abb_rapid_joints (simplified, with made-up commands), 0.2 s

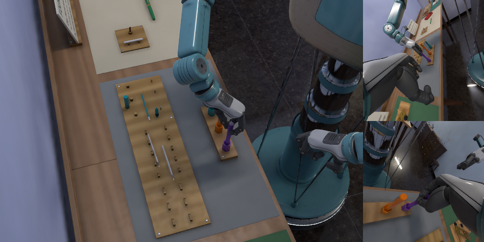R joints 43 32 -62 71 93 -67 -87, 414 -148 121, 2 5 -100, -27 96 4, 0, tips 15 43 121, 22 44 121, 3 60 127. L joints 79 37 -108 91 -69 37 126, 419 98 206, 1 0 -100, 0 100 0, 29, tips 16 -17 107, 16 -77 108, 6 -44 75. Torso joints 495. Base. Camera 1018 161 1097, -45 -35 -82, -62 79 0
T_ROB_R: MoveAbsJ [43.2,32.1,-61.9,70.7,93.4,-66.7,-87.0], v10, fine, tool0;
T_ROB_R: g_MoveTo 0.0;
T_ROB_R: Set_thumb [14.6,43.3,120.9];
T_ROB_R: Set_index [21.7,43.6,121.5];
T_ROB_R: Set_middle [2.6,59.5,126.5];
T_ROB_L: MoveAbsJ [78.9,37.0,-107.8,90.7,-69.2,36.9,126.4], v10, fine, tool0;
T_ROB_L: g_MoveTo 28.6;
T_ROB_L: Set_thumb [15.7,-16.6,107.0];
T_ROB_L: Set_index [16.2,-76.8,107.7];
T_ROB_L: Set_middle [6.2,-43.8,74.5];
Set_torso [494.8];
Set_base [0.0,0.0,0.0];

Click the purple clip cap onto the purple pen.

T_ROB_R: MoveAbsJ [43.4,30.4,-62.4,68.2,93.4,-67.0,-87.7], v50, fine, tool0;
T_ROB_R: Set_thumb [17.8,67.2,108.7];
T_ROB_R: Set_index [19.7,32.6,115.5];
T_ROB_R: Set_middle [5.0,42.5,118.2];
T_ROB_L: MoveAbsJ [78.7,36.9,-107.5,90.0,-68.7,37.4,125.7], v20, fine, tool0;
T_ROB_L: g_MoveTo 29.1;
T_ROB_L: Set_thumb [15.4,-15.9,106.5];
T_ROB_L: Set_index [16.4,-76.5,107.7];
T_ROB_L: Set_middle [6.3,-44.1,74.0];
Set_base [0.1,0.0,0.0];
